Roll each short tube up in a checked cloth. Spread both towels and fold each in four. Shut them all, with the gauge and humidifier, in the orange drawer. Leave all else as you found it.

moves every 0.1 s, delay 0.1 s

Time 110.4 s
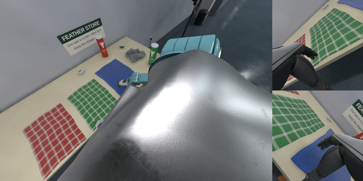C560 R478667350500600500412500548096t515488623i521606624m504606625e564592322 L450667275500600500588500452096t515512623i521394624m504394625e474609190 E438560

hold
E509498
E531494
E563488
E595483
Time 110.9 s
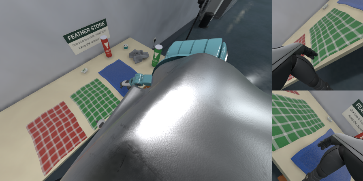C560 R486667351500600500416500554096t515488623i521606624m504606625e571592317 L453667279500600500584500446096t515512623i521394624m504394625e471610192 E443559

E621478
E636475
E639474
E628476
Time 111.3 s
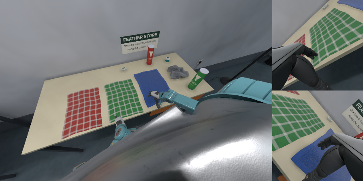C554 R547669342500600500454500589096t515488623i521606624m504606625e603594270 L482669296500600500546500411096t515512623i521394624m504394625e454611212 E473554

E605480
E573486
hold
hold
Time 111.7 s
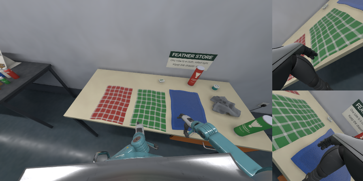C549 R589670311500600500496500600096t515488623i521606624m504606625e609595222 L510670297500600500504500400096t515512623i521394624m504394625e449613233 E498549

hold
hold
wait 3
E506499
E525494
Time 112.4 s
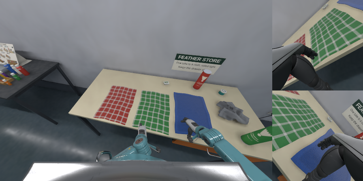C549 R592671308500600500500500600096t515488623i521606624m504606625e609595218 L513670297500600500500500400096t515512623i521394624m504394625e450613235 E500549

E554486
E587477
E616470
E635465
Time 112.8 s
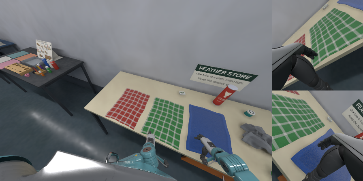C545 R609672281500600500526500597096t515488623i521606624m504606625e602597190 L529672291500600500474500403096t515512623i521394624m504394625e452614247 E515545

E642463
E638464
E622468
E595475
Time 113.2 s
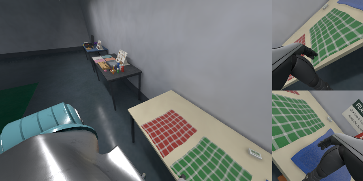C536 R619675209500600500576500565096t515488623i521606624m504606625e561600139 L559675263500600500424500435096t515512623i521394624m504394625e471617271 E550536

E561484
hold
hold
hold
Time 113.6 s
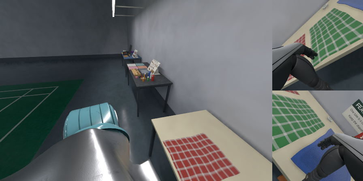C532 R609677178500600500591500542096t515488623i521606624m504606625e535601126 L566677246500600500409500458096t515512623i521394624m504394625e483619277 E566532

hold
hold
hold
R500494502503501501500 L501493508498498497500
R500486503507501502500 L503486518496496494500
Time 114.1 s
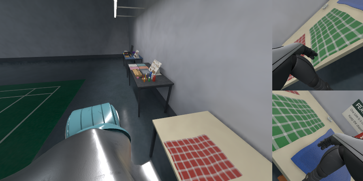C532 R609676178500600500591500541096t515488623i521606624m504606625e534601125 L566676246500600500409500458096t515512623i521394624m504394625e483619277 E566531

R501479505510502503500 L505480527494495491500
R501474506513502503500 L506475532492493489500
R501472506514502503500 L506473535491492488500
R501472506514502504500 L506473536491492488500
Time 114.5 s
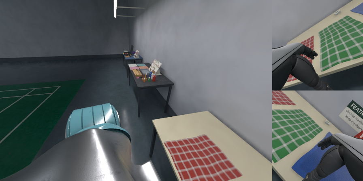C532 R609667180496599516592497539096t515488623i521606624m504606625e536597120 L569667257515598490414508450096t515512623i521394624m504394625e477619285 E566531

R501473507514503504500 L507473536492493488500
R501473507514503504500 L507472536492493488500e486495525
R501473507514502504500 L506473535491492488500e486495523
R501472507515502503500 L506473535491492487500e486495520
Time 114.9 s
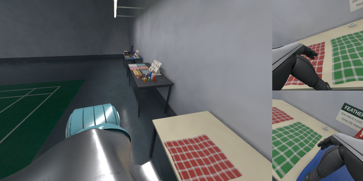C532 R609655184491593536594495534096t515488623i521606624m504606625e538589114 L572655272534592481422516440096t515512623i521394624m504394625e470618295 E566531

R501473506515502503500 L507473535492492487500e487494517
R500473506514502504500 L507473535492492488500
R501474507514503504500 L507474535491492488500
R501474507514503504500 L507474535491493488500
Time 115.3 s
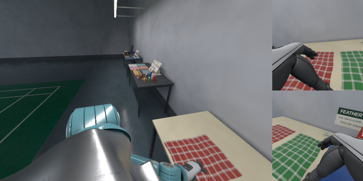C532 R609643188488583555595493530096t515488623i521606624m504606625e542579109 L576643287552582475433521429096t515512623i521394624m504394625e465616303 E566531

R501473507514502504500e504486494 L507474535492493487500
R500473507514502504500e490502499 L507474535492492487500
R499474508515503504500e482514503 L506474535491492488500
R500473508515503503500 L506473534491492488500
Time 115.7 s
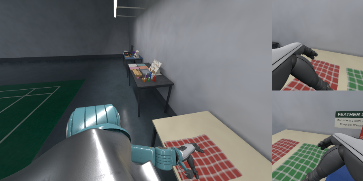C532 R610631191486569571597493525096t515488623i521606624m504606625e543574106 L579631302569567472445522419096t515512623i521394624m504394625e461613307 E566531

R500473508514502503500 L507474534492492488500
R501473508514502504500 L508474534492492488500
R501474508515502504500 L508474534491492487500
R500474508515502504500 L508474534491492487500e506501501
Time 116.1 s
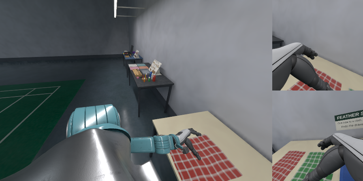C532 R610619195486552584598494520096t515488623i521606624m504606625e536580108 L583619317582550473459520411096t515512623i521394624m504394625e461613309 E566531

R500474508514503504500 L507474534492492488500
R500474508514503504500 L507474535492492488500
R501474508514502503500 L508474534491492488500
R500474508514502503500 L508473533491492488500
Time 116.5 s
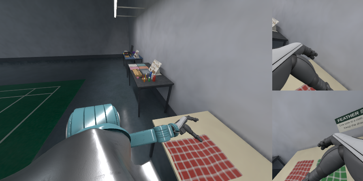C532 R610607199487532594599496515096t515488623i521606624m504606625e532586111 L586607331593530477472514405096t515512623i521394624m504394625e464613310 E566531

R500475508514503504500 L508474533492492488500
R500475508514503504500e496508506 L508475533492492488500
R501477507513502503500e498508506 L507477530492493489500
R500480507511502502500 L506480526493494490500
